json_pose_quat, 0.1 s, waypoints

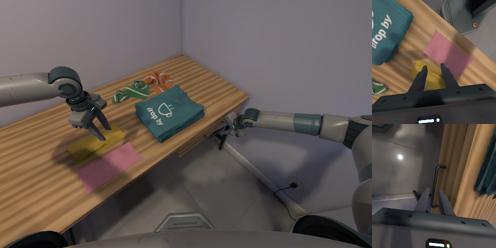R 635 -244 753, 38 28 -88, 71 53 47, 30. L 502 327 961, 0 1 -100, -99 17 0, 45. Base. Head -3 52. Camera 131 -4 1480, 61 -3 -79, -5 -100 0
{"right": {"position": [0.635, -0.244, 0.753], "rotation": [0.109, 0.435, 0.867, 0.218], "gripper": 0.030}, "left": {"position": [0.502, 0.327, 0.961], "rotation": [0.004, -0.646, 0.763, 0.001], "gripper": 0.045}, "base": [0.000, 0.000, 0.000], "head": [-0.050, 0.906]}

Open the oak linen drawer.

{"right": {"position": [0.639, -0.241, 0.746], "rotation": [0.107, 0.438, 0.866, 0.216]}, "left": {"position": [0.502, 0.326, 0.961], "rotation": [0.004, -0.646, 0.763, 0.002]}, "head": [-0.037, 0.894]}
